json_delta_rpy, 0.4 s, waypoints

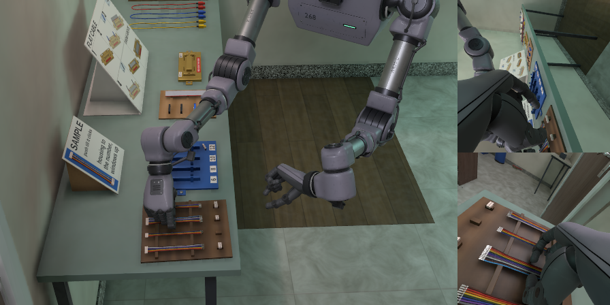R 700 -145 12, -10 10 -99, 89 44 -4, 9, tips 15 28 109, 22 61 109, 5 43 66, -12 42 58, -28 39 53. L 554 61 85, 43 -60 -67, 73 67 -13, 19, tips 15 -23 124, 23 -70 126, 5 -44 74, -11 -40 66, -27 -37 59. Base. Camera 1590 554 1146, -67 -40 -62, -51 86 1

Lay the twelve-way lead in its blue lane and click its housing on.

{"right": {"position": {"x": 0.0, "y": 0.1, "z": 0.0}, "grip": 0.15, "thumb": {"thumb_x": 0.0, "thumb_y": -2.3, "thumb_z": -0.4}, "index": {"index_x": 0.8, "index_y": 5.6, "index_z": 0.0}, "middle": {"middle_x": 0.0, "middle_y": -0.1, "middle_z": 7.5}, "ring": {"ring_x": 0.1, "ring_y": -1.4, "ring_z": 7.0}, "little": {"little_x": 0.6, "little_y": -1.4, "little_z": 5.6}}, "left": {"position": {"x": 0.3, "y": 0.1, "z": -0.1}, "thumb": {"thumb_x": 0.1, "thumb_y": -0.5, "thumb_z": 0.0}, "index": {"index_x": -0.4, "index_y": 0.7, "index_z": 0.0}, "middle": {"middle_x": 0.0, "middle_y": 0.0, "middle_z": 0.1}, "ring": {"ring_x": -0.2, "ring_y": 0.0, "ring_z": -0.3}, "little": {"little_x": -0.4, "little_y": -0.4, "little_z": -0.3}}, "base": {"forward": -0.2, "left": -0.1, "turn_left": 0.0}}
